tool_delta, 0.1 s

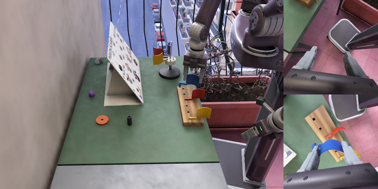R 225 630 940, 0 100 -1, 93 -1 -37, 59. L 421 698 661, -17 87 46, 94 0 34, 74. Base. Camera 781, -1 61 79, 100 1 0

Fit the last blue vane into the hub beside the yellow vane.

R545458486500501536496 L500500500 B500500500
